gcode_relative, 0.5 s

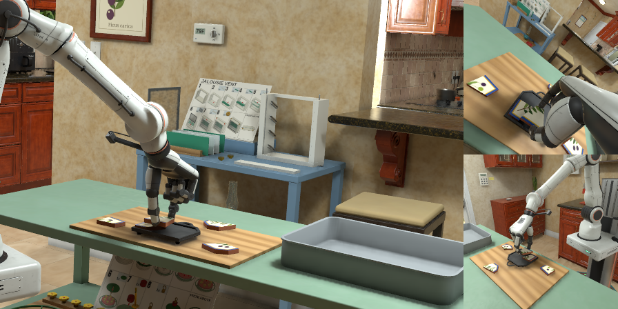R 574 -35 69, -1 1 -100, 95 31 -1, 32, tips 21 30 176, 22 103 178, 9 64 89, -14 61 80, -31 59 73. Base. Camera -643 -1550 569, 68 71 -17, 73 -68 6

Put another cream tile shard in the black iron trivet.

G91 G1 X2.0 Y-4.2 Z-12.5 A-0.3 B1.3 C0.0 S17.2
